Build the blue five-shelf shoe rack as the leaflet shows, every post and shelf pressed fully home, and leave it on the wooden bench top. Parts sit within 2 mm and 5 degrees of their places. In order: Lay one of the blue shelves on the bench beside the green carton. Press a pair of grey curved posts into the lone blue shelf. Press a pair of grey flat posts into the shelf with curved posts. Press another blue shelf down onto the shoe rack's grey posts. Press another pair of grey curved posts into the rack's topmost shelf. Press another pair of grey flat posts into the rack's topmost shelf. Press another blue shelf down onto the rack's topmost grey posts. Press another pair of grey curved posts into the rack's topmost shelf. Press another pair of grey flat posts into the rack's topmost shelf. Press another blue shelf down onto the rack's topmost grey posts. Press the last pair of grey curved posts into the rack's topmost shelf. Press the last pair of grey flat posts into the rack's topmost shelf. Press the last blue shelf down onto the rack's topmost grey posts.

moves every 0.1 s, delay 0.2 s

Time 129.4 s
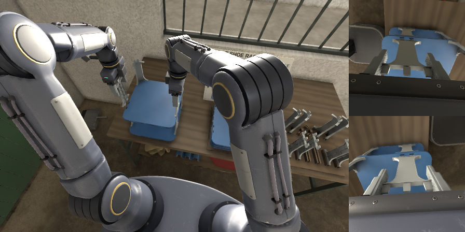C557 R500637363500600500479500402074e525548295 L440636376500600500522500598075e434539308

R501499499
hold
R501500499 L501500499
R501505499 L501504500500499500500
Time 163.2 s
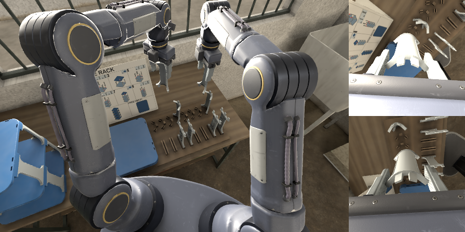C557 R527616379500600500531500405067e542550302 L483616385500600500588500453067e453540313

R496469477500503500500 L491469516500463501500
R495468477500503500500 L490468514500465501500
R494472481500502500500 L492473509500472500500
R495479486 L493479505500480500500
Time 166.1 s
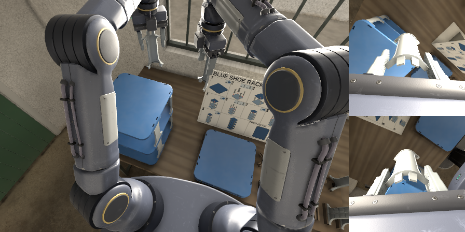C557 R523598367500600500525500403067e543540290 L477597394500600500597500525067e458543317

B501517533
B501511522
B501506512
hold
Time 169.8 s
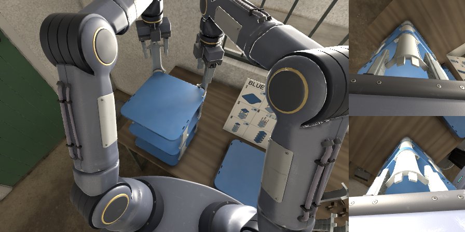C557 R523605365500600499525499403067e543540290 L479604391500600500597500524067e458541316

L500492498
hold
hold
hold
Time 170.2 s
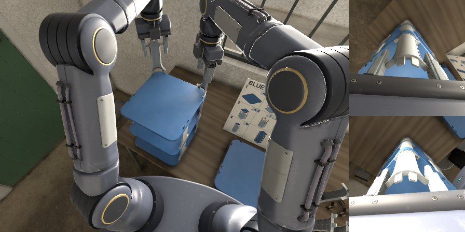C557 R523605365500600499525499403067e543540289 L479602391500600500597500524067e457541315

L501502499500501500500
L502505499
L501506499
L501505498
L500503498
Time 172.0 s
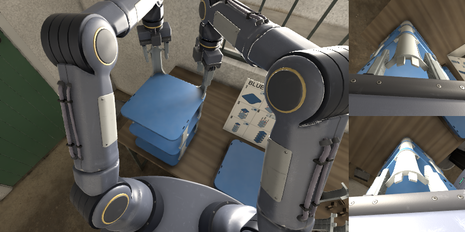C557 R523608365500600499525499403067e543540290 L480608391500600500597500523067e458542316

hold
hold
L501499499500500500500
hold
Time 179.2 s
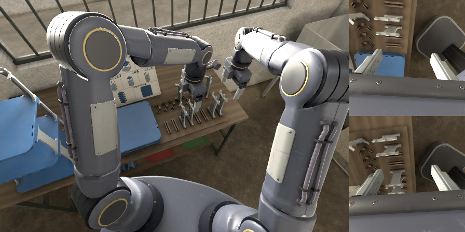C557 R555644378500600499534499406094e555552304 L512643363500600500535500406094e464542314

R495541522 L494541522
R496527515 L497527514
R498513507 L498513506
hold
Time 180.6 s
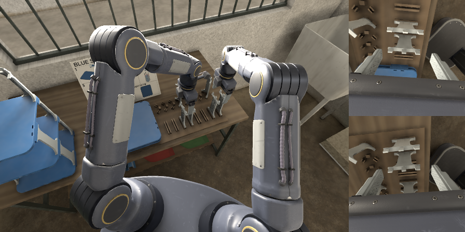C557 R553660387500600500534500406094e553567316 L510659371500600500535500406094e469552325

R493533502 L495534502
R497536501 L498537501
R499532499 L499533499
R500524499 L500525498
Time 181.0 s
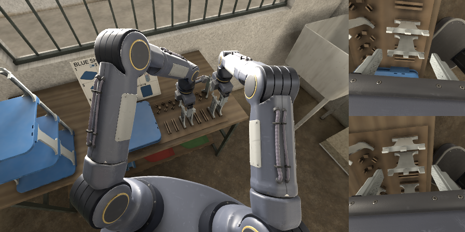C557 R551670388500600500535500406094e552575320 L509670372500600500535500406094e471559330

R500512499 L500513498
L500504499
hold
R500499499500500500460 L500499499500500500460
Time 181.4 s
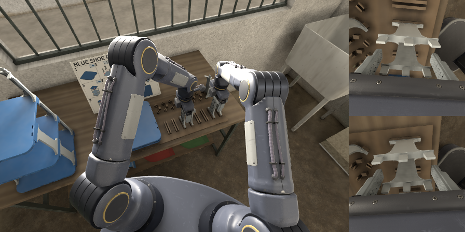C557 R551679388500600500535500406094e552578321 L509679372500600500535500406094e473562333

R500500499500500500460 L500499499500500500460
R500500499500500500460 L500499499500500500460
hold
L500499499500500500460
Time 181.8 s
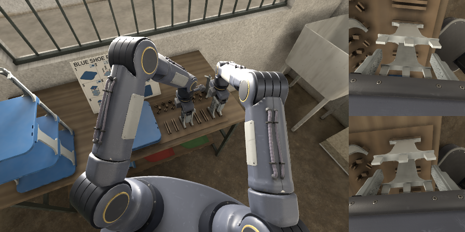C557 R551679388500600500535500406085e552579322 L509679372500600500535500406076e473563333

R500499498500500500460 L500499499500500500490
R500499498500500500490 L500499499500500500490
R500499499500500500490 L500499499500500500490
R500499499500500500490
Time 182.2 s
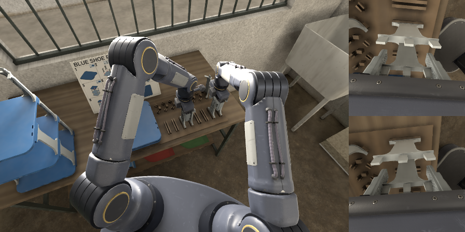C557 R551679388500600500535500406074e552578322 L509679372500600500535500406075e473563333

R500499499
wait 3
R499488499 L500488499
R499474499 L500474499
R500458499 L500459499
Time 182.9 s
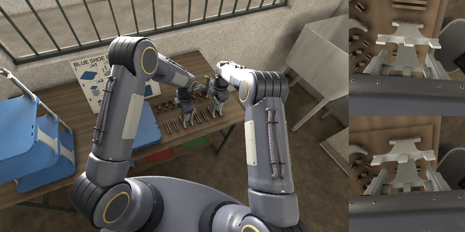C557 R551678388500600499535500406074e552577321 L509678372500600500535500406075e472561332

R500447499 L500447499
R500438499 L499438499
R500437498 L499437499500499500500
R499441497 L499442499500497500500
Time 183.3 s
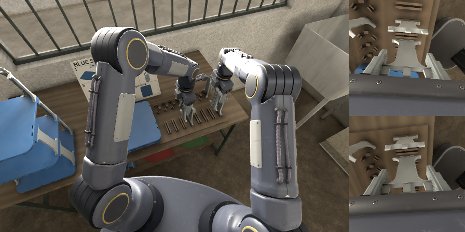C557 R551653388500600500535500406074e552567316 L509653372500600500535500406075e467551325

R497451493500502499500 L496451498500493500500
R493457484500507499500 L490457498499483500500
R490454475500512500500 L483454497500472500500
R488454468500514500500 L479454495500464500500
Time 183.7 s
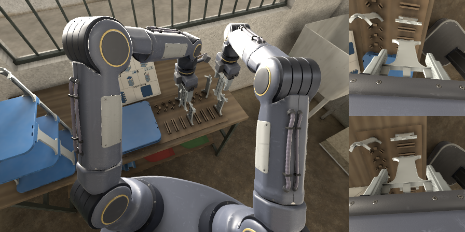C557 R549635385500600500531500405074e551557308 L507635372500600500547500412075e461543316

R488453465500516500500 L479453495500460500500
R489456464499516500500 L480456496500459500500
R491457465499516500500 L481457496500459500500
R492458464499517500500 L481458496499459500500
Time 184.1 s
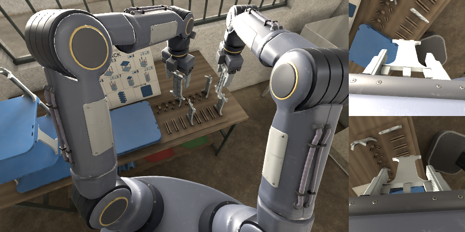C557 R545615372500600500509500400074e550543294 L498615371501600500586500450075e456536307

R492461464500517500500 L483460495499459500500
R493462464500516500500 L483462495500459501500
R493462464500516500500 L484462494500459501500
R493462463499516500500 L484463493500459500500
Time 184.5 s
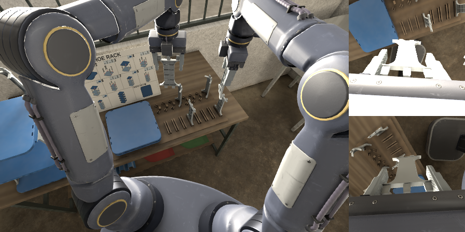C557 R541596355500600500482500402074e550533279 L489596369500600500599500516075e453533300

R493463461499516500500 L483463492500459500500
R492464460500516500500 L482464490500460500500
R491466460500515500500 L482465489500462500500
R491472466499512500500 L484471490500469500500
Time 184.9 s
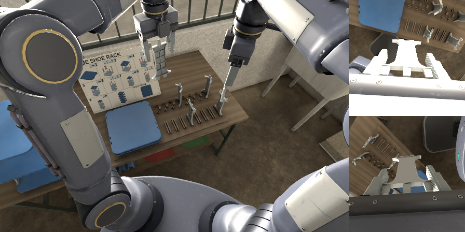C557 R538583341500600500461500408074e554528264 L483583366500600500577500564075e451531295

R493480476499508500500 L488480492500478500500
R496489488500505500500 L493490496500489500500
R498496495500502500500 L498496498500496500500
hold
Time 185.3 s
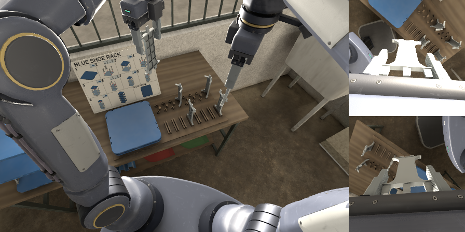C557 R535574331500600500449500414074e557527256 L478573364501600501551499586075e449530292

hold
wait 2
L500499498
hold
hold
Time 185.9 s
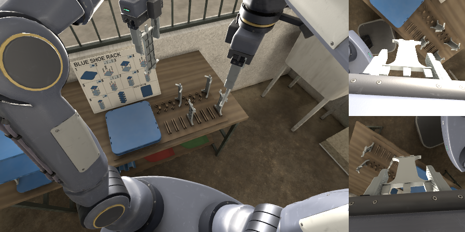C557 R535574331500600500449500414074e557527256 L478573364500600500551500586075e449530292

hold
B500503505
B501508515
B501514526
B501520536
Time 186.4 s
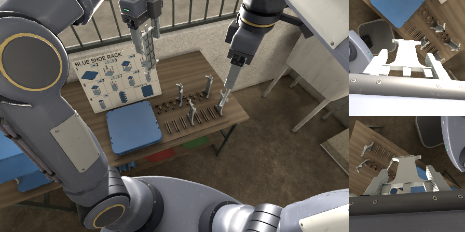C557 R535574331499600500449500414074e556527257 L478573364500600500551500586075e448530292

B501525545
B502530555
B502534562
B501538569
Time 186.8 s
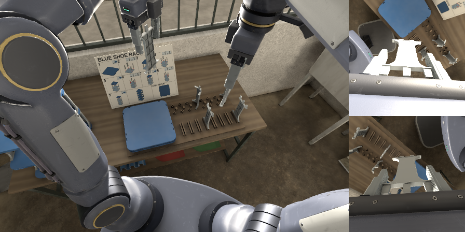C557 R535574331500600500449500414074e556527256 L478573364500600500551500586075e448530292

B501540573
B501542578
L500499498 B501544582
B501545582
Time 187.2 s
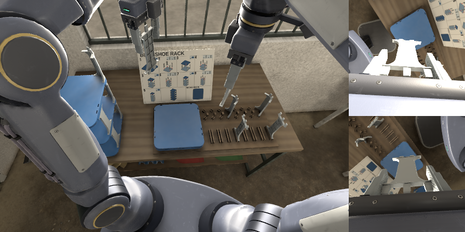C557 R535574330500600500449500414074e556527256 L478573363500600500551500586075e448529292

B501545582
B501544580
B501540574
B501538569
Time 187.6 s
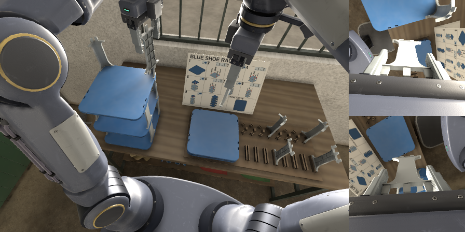C557 R535574330500600499449500414074e557527256 L478573363501600500551500586075e449529291

B501533562
B501530556
B501525547
B502520536
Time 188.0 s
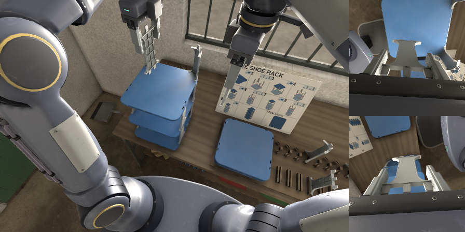C557 R535574330500600500449500414074e557527256 L478573363501600500551500586075e449529291

B501514525
L503499498500500501500 B501508515
hold
hold
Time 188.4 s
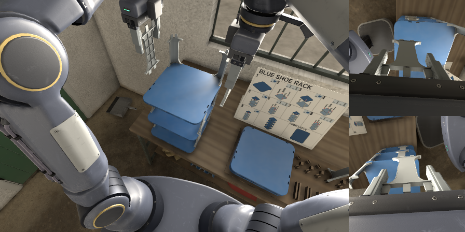C557 R535574330500600500449500414074e557527256 L478573363500600500551500586075e450530292

hold
L499500499
hold
hold
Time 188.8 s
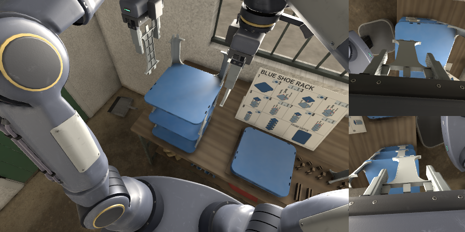C557 R535574331500600500449500414074e556527256 L478573363500600500551500586075e449530292

hold
R498512506 L497511505
R495526514500499500500 L493525513500499500500
R493540523 L492540523
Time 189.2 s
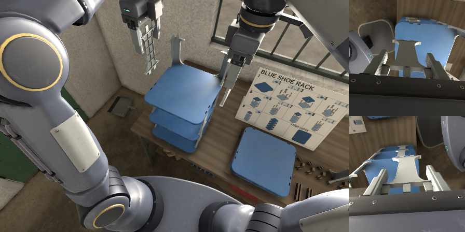C557 R534577333500600500449500414074e556527257 L477577365500600500550500586075e449530293

R493547528 L493547527
R494541524 L494541523
R495530516 L495529516
R497515507 L497514507
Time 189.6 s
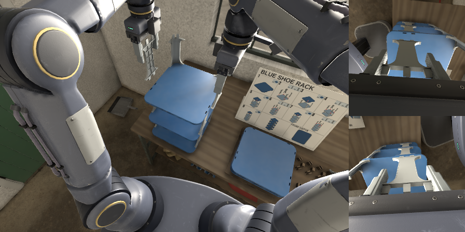C557 R532594342500600499450499414074e550529266 L474593374500600499550501587075e452532299

L499504501
L501499499
hold
R500500499 L501499498
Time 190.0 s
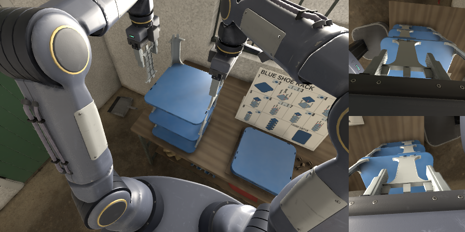C557 R531598344500600500450500413074e549529269 L474597377500600500550500587075e453533301

R497502497 L502502494
R493505495 L503505490
R494507496 L503507491
R497508497 L502508495
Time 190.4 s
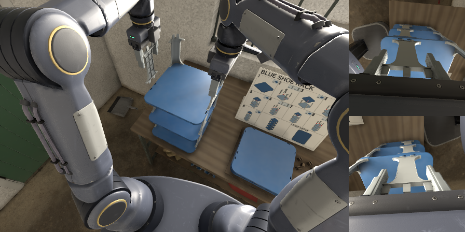C557 R529599343500600500450500413074e548529268 L475599375500600500550500587075e452532300

R499506499500499501500 L501506497500500499500
R500502499
hold
hold
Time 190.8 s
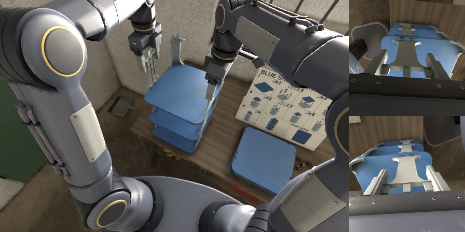C557 R529601343499600499451499413074e548529268 L475601374501600500550500587075e451532299

R501504499 L500504499
R501510499 L499510500
R500511500 L499511499500499500500
R500507499 L500508499
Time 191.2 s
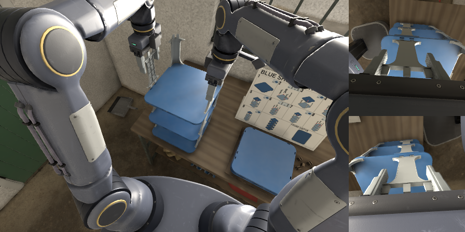C557 R529603343499600499451499413074e548530269 L475603374501600500550500587075e452532300

R500505499
R501505499
R501505499500501500500
hold
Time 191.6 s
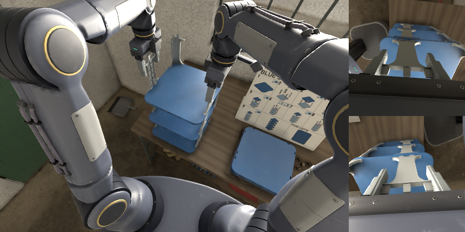C557 R529604344499600500451499413074e548530269 L475605374501600500549500587075e452533300

hold
R501499499500500500500
R500495499
R500494499
hold
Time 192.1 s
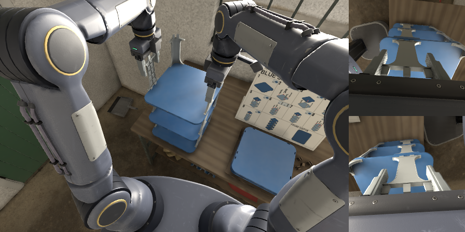C557 R529604344499600500450500413074e548530269 L475605374501600500549500587075e452533300

hold
hold
R500502499
R499505499
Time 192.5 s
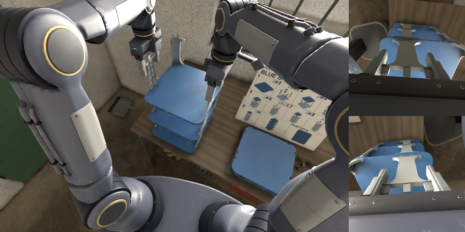C557 R529603343499600500450500413074e548529269 L475605374501600500549500587075e452532300

R499506499
R500505499
R501503499501500501500
hold
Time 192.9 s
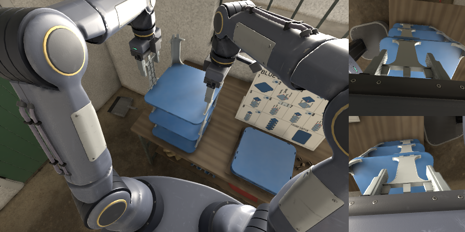C557 R528605344499600500450500413074e548530269 L475605374501600500549500587075e452532300

hold
hold
R500503499 L500504499
R500507499 L500508499
R500510499 L500509498
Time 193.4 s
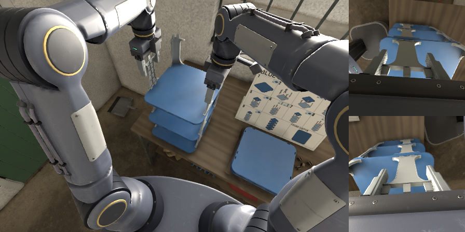C557 R529606344498600501450500413074e548530269 L475605374501600500549499587075e452533300

R500509499500500500500 L500508498
R500506498
L500503499
hold
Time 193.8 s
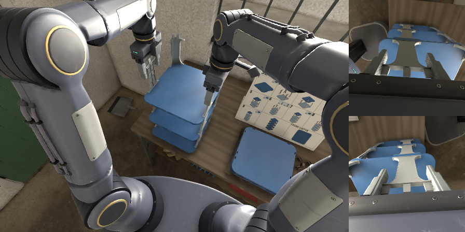C557 R529609344499600501451500413074e548530270 L475609374501600500549499587075e452533301

hold
R500504499500500500520 L500502499500500500520
hold
hold
hold
